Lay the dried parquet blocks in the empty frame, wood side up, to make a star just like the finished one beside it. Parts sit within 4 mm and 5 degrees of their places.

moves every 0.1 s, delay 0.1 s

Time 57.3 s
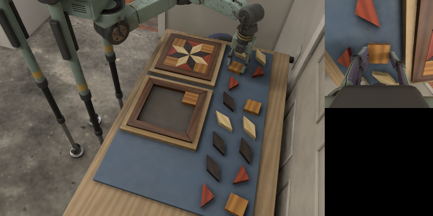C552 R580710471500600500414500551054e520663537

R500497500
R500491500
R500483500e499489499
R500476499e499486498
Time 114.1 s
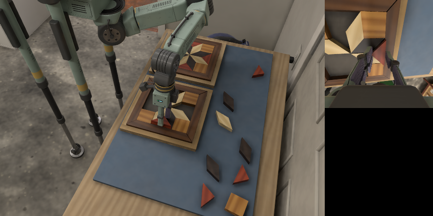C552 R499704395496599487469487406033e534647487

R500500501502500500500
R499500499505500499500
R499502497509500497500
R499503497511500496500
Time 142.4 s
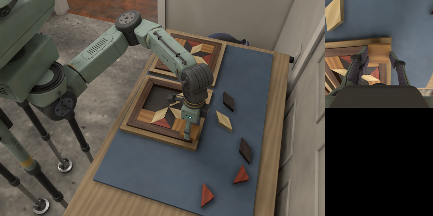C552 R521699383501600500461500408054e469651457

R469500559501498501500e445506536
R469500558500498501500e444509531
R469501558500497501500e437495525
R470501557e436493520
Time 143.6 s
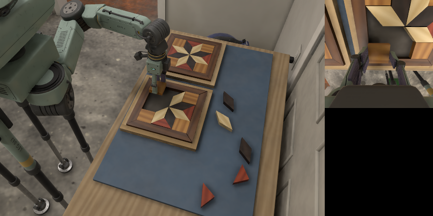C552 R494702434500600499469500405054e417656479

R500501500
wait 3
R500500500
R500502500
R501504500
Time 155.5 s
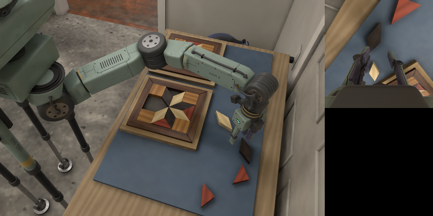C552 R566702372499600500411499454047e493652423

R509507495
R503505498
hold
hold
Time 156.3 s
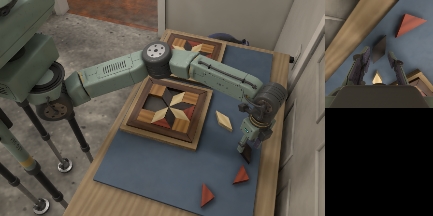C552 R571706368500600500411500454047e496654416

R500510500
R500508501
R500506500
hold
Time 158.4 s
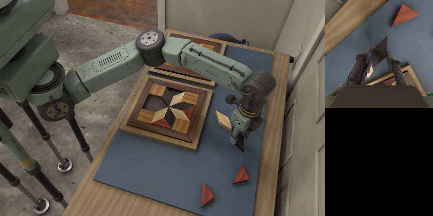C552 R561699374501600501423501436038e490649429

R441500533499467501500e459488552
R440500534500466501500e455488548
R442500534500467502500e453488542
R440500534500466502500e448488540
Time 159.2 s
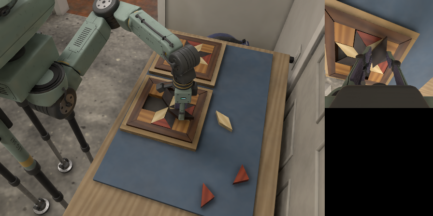C552 R512699401501600500507500400038e450642466

R457503525499475501500e450500517
R467505519500481501500e460499511
R480506511500488501500e475499506
R490505505500494501500
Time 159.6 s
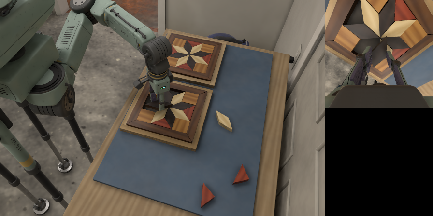C552 R494700411501600500542500409038e429643474

R497504502
R499503501
R500502500
R500501500
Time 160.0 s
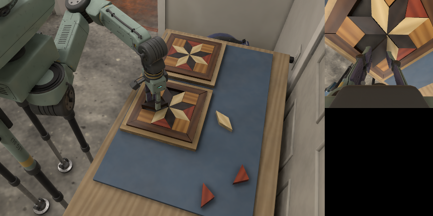C552 R492702412500600500546500411038e426643475

hold
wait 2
R501502500
R501504501
R501505501
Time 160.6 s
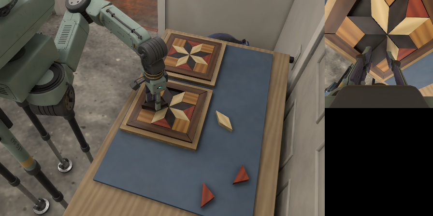C552 R492702412500600500546500411038e427643475

R500505500
R500506500
R500506500
R500505499
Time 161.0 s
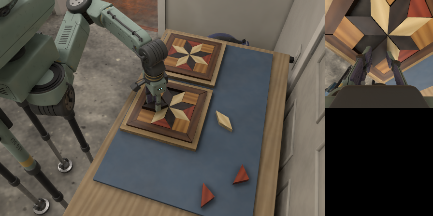C552 R492705413500600500546500411038e427645475

R500504499
R500503499
R500502500500500500510
R500501500500500500505
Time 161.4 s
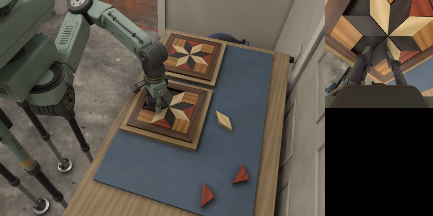C552 R492707412500600500546500411038e427645475

hold
hold
hold
hold
R500495500
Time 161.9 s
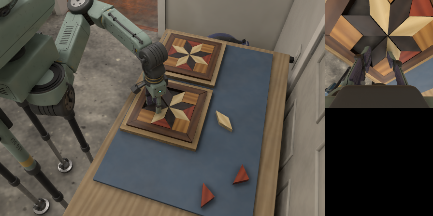C552 R492707412500600500546500411043e427646476

R500490499500500500503
R502485498
R505485496500499500500
R512489489500497500500e516489492
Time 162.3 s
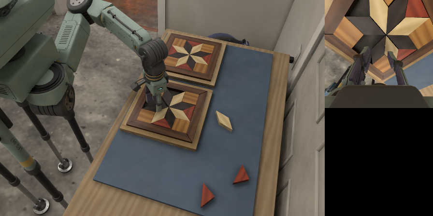C552 R492702412500600500546500411046e427644475

R520495480500496500500e528487488
R531498470500494500500e546498485
R539500463500492500500e558507481
R544501458500490500500
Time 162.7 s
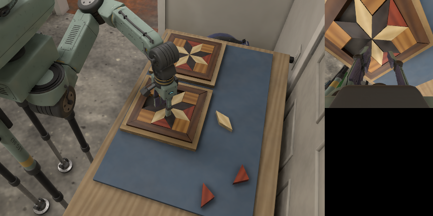C552 R502700402500600500553500415046e439641471

R545500456500490499500
R547500455500490499500
R547500456500490499500e548496459
R546500456500490499500e543497457
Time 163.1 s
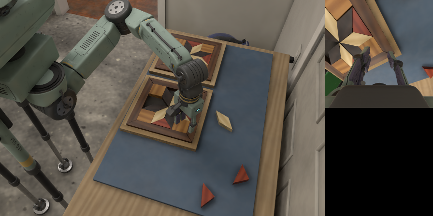C552 R522700384499600500564501424046e464641457

R546500455500490499500e540499454
R546500456499490499500e537502452
R547500456499490499500
R547501456500490499500
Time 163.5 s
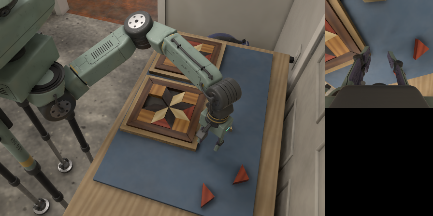C552 R541700366499600500575501434046e482641438

R546503456500490498500
R542506461500491498500e522510447
R535508468500493499500e516509452
R526509477500495499500
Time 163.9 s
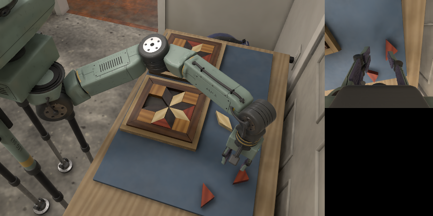C552 R559702348499600500583501444046e494645414

R517508485500497498500
R509507494500498498500
R504504499
R501502500
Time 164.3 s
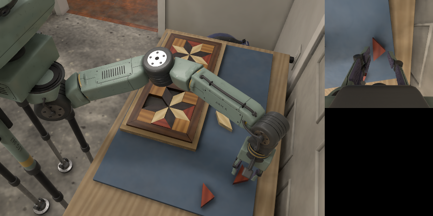C552 R565705343500600501585501448046e498649403

hold
hold
hold
R500504500
R500508500
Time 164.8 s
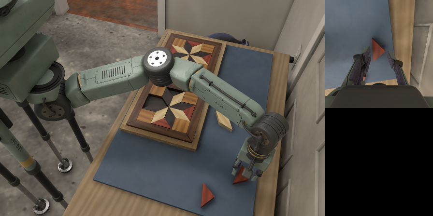C552 R565705343500600500585500448046e498649403

R500511501
R500510501
R500508500
R500505500
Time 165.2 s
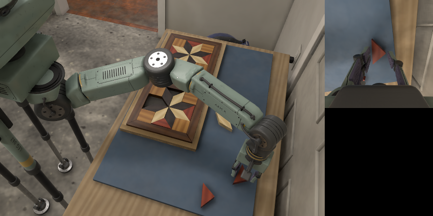C552 R565709343500600500585500448046e498651404

hold
hold
R500500500499500500488
hold
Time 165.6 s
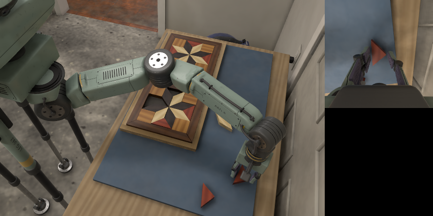C552 R565710343500600500585500448046e498651404

hold
hold
hold
hold
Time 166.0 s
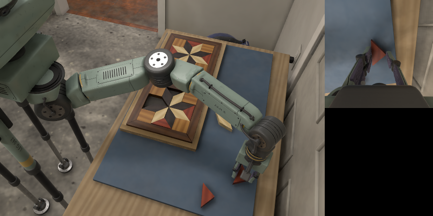C552 R565710343500600500585500448038e498652404

R500494500
R500487500
R500479500
R499476501501501500500e497486495
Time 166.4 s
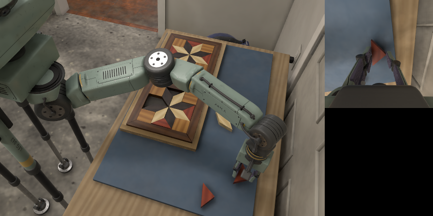C552 R565708343500600499585499448038e498651404

R496479507501503500500
R491485514500506500500
R484493527500511501500
R478497538500516501500
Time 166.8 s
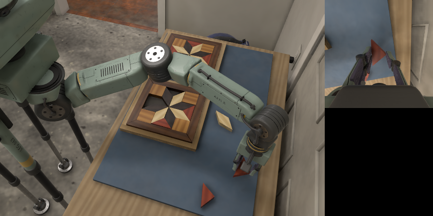C552 R563699346501600500583500444038e496646406

R472500548500520501500e480494556
R468500554500523501500e474494559
R466500557500525501500e469497559
R466500557500525501500e466500556
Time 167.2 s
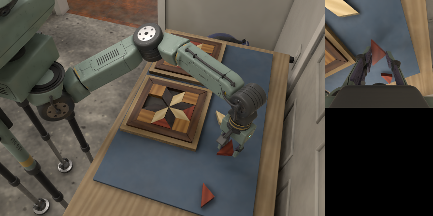C552 R552699364501600500565499424038e488643428

R465500557500525501500e463502553
R466500556500524501500e461505548
R465501558501525501500e457507546
R466501557501525501500e456508541
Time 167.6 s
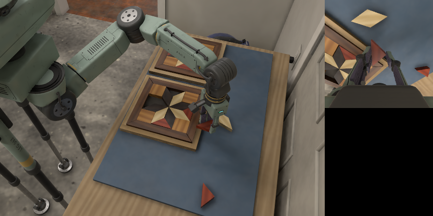C552 R538698388501600500534499406038e472644451

R465500558500525501500e453509538
R466500556500524501500e452512534
R467501556500524501500e451513530
R469503552501522501500e454515525
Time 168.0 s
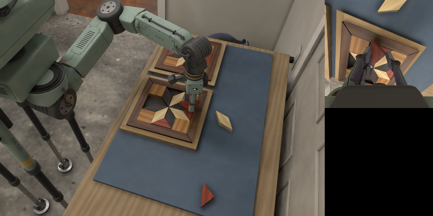C552 R523698411501600500500500400038e452648467

R475504542501518501500e462512518
R481505531501514501500e472510512
R489505519500509501500e482506507
R495506509
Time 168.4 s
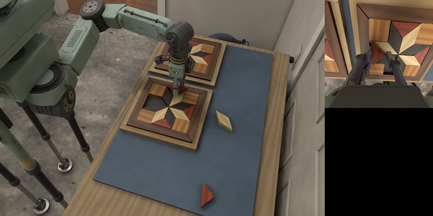C552 R512700429501600500473500404038e436653475

R498505504
R500503501
hold
R500501500500501500500
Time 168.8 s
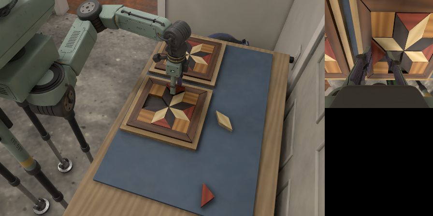C552 R511702432500600500470500405038e433654476

hold
hold
hold
R500501500
R500503499
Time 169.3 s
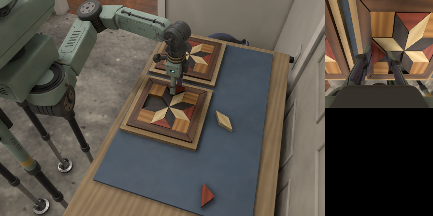C552 R511702432500600500469500405038e433655476

R500504499
R500505500
R499506500
R499506500
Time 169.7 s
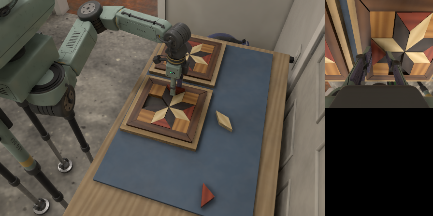C552 R511704432500600500469500405038e433655477

R500505500
R500504500
R500504500
R500503500
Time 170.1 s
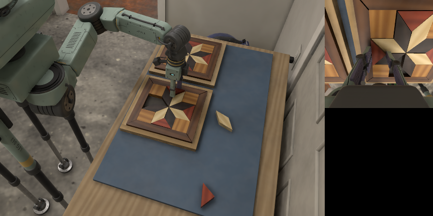C552 R511706431500600500469500405038e433657477

R500502500500500500510
R500501500500500500505
R500500500
hold
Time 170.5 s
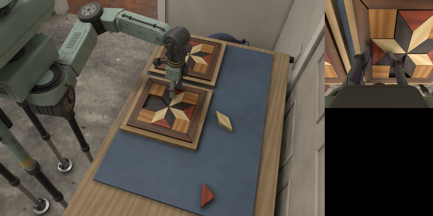C552 R511707432500600500469500405044e433657477

hold
hold
R500495500
R500490500500500500504
R502485499500501500500
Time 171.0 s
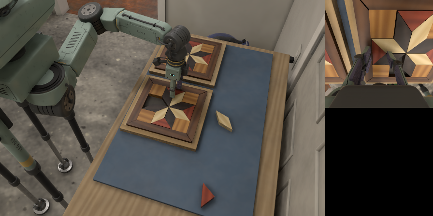C552 R511706432500600500469500405043e433657477

R505485496
R513489490500503500500e515491494
R522495484500505500500e526493490
R533498477500507500500e538496485
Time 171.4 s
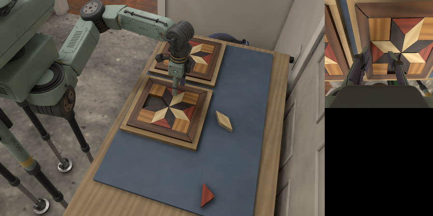C552 R514700429500600500466500406047e436654475

R541500471500509500500e545498480
R546500467500510499500e549498475
R549501466501511499500e551500470
R548501466501511499500e549502467
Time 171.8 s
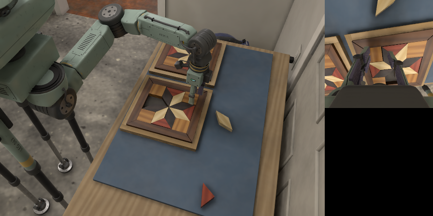C552 R532700417500600500454499411047e455653467

R548503466500510499500e545502465
R543506469500509499500e539504466
R536508474500508499500e531504470
R527509481500506499500e522505477
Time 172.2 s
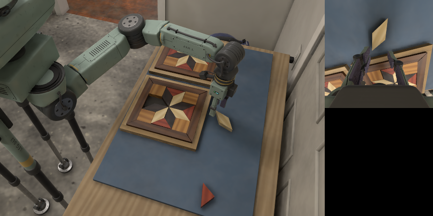C552 R550702403499600500442500419047e474654453

R517508489500504499500e513504486
R509507495
R503504499
hold
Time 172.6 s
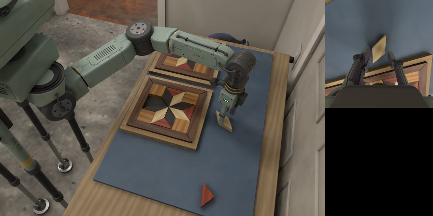C552 R557705399500600500438500422047e481655446

R500501500
hold
R500500500
R500500500
R500503500
R500508500
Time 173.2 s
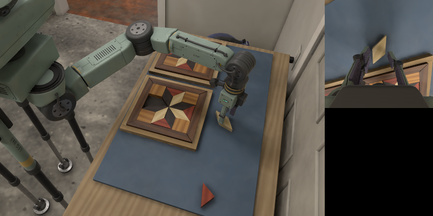C552 R557705399500600500438500422047e480656446

R500510500
R500510500
R500508500
R500506500
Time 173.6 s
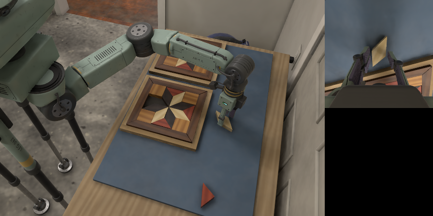C552 R557709399500600500438500422047e481658447

hold
hold
R500500500500500500488
hold
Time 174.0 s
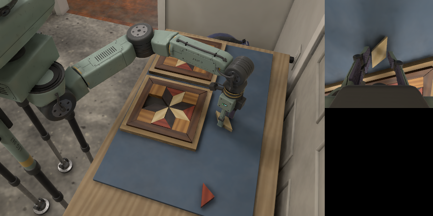C552 R557710399500600500438500422047e481659447

hold
hold
hold
hold
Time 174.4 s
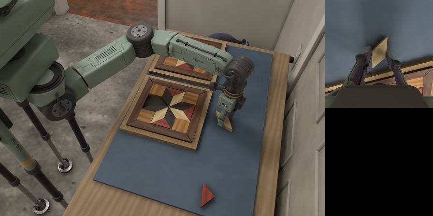C552 R557710399500600500438500422038e481659447

R500493500
R500487500
R500479500e498487498
R498477501
